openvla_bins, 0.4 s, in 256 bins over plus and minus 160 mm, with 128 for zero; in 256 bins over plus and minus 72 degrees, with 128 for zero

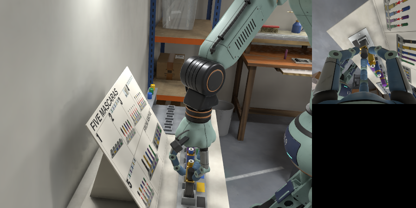R 89 167 763, -5 91 41, -42 -39 82, 26, tips 0 -21 146, 18 10 147, -19 10 147. Base. Camera 559, 4 -91 -41

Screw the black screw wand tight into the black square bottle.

128 128 128 132 53 94 47 128 128 128 128 128 128 128 128 128 128 128 128
